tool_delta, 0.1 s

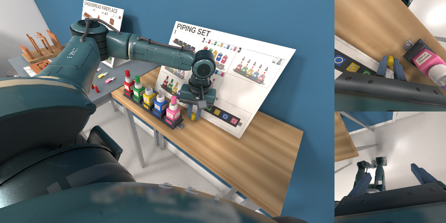R 415 187 -106, 0 100 0, 75 0 -67, 110. L 100 403 372, 0 100 0, -96 0 28, 18. Base. Camera 429, 0 72 70, 100 0 0

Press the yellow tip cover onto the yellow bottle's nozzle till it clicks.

R500500500 L499508460500500500482 B500500500
